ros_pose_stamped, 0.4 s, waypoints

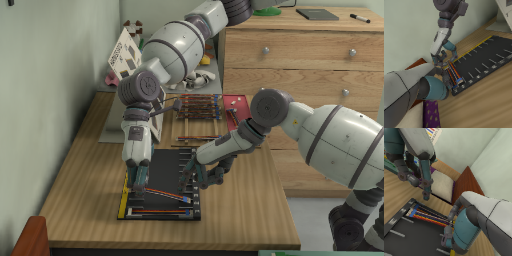R 701 219 48, -1 6 -100, 8 100 6, 8, tips 24 37 133, 26 76 136, 9 56 78. L 524 266 78, -1 1 -100, -100 -1 1, 0, tips 44 -96 117, 40 -136 150, 7 -50 81. Base. Camera 594 1237 697, -1 -91 -42, -100 0 3
right_pose: {position: {x: 0.7009, y: 0.2187, z: 0.0477}, orientation: {x: -0.038, y: -0.999, z: -0.028, w: 0.006}}
right_gripper: {position: 0.0083}
right_thumb: {thumb_x: 0.0242, thumb_y: 0.0375, thumb_z: 0.1335}
right_index: {index_x: 0.0263, index_y: 0.0762, index_z: 0.1356}
right_middle: {middle_x: 0.0088, middle_y: 0.0560, middle_z: 0.0783}
left_pose: {position: {x: 0.5244, y: 0.2665, z: 0.0778}, orientation: {x: 0.711, y: -0.703, z: -0.009, w: 0.001}}
left_gripper: {position: 0.0000}
left_thumb: {thumb_x: 0.0439, thumb_y: -0.0958, thumb_z: 0.1170}
left_index: {index_x: 0.0402, index_y: -0.1363, index_z: 0.1498}
left_middle: {middle_x: 0.0072, middle_y: -0.0497, middle_z: 0.0805}
base: {forward: 0.0000, left: 0.0000, turn_left: 0.000}

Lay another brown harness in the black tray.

right_pose: {position: {x: 0.7002, y: 0.2194, z: 0.0149}, orientation: {x: -0.034, y: -0.999, z: -0.028, w: 0.004}}
right_gripper: {position: 0.0000}
right_thumb: {thumb_x: 0.0255, thumb_y: 0.0499, thumb_z: 0.1284}
right_index: {index_x: 0.0282, index_y: 0.0645, index_z: 0.1291}
right_middle: {middle_x: 0.0088, middle_y: 0.0560, middle_z: 0.0782}
left_pose: {position: {x: 0.5246, y: 0.2665, z: 0.0775}, orientation: {x: 0.709, y: -0.705, z: -0.007, w: 0.000}}
left_thumb: {thumb_x: 0.0448, thumb_y: -0.0962, thumb_z: 0.1172}
left_index: {index_x: 0.0404, index_y: -0.1356, index_z: 0.1494}
left_middle: {middle_x: 0.0073, middle_y: -0.0498, middle_z: 0.0804}
base: {forward: 0.0001, left: 0.0004, turn_left: 0.000}
